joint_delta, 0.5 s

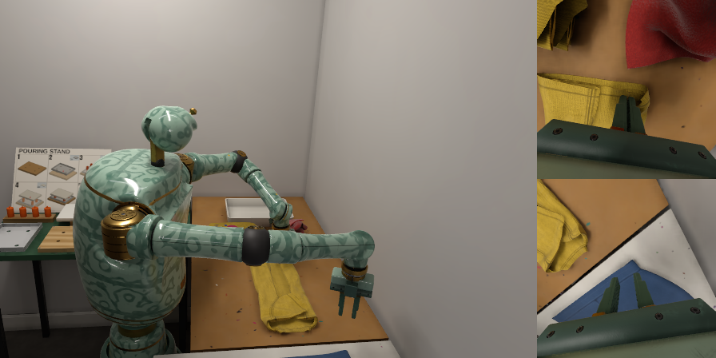R joints 102 7 -109 38 -103 97 -78, 651 -136 142, 0 0 -100, 98 -21 0, 25. L joints 91 61 -109 106 95 -75 -7, 460 325 16, 8 1 -100, 98 20 8, 2. Torso joints 301. Base. Camera 441 -1140 878, -3 94 -34, 100 6 7

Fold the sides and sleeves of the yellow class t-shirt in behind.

L503525501546447504535501 B500500500
